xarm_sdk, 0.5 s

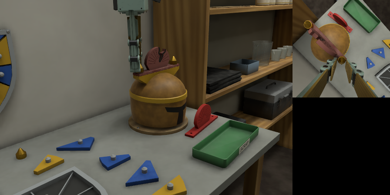R 712 630 239, 0 0 -100, -63 78 0, 33. Camera 49 1241 420, 68 -67 -32, -71 -71 -3
arm.set_servo_cartesian([712.2, 629.6, 239.0, 179.9, -0.1, -140.9])
arm.set_gripper_position(160)

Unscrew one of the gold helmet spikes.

arm.set_servo_cartesian([713.9, 627.6, 239.0, 179.9, -0.1, -154.6])
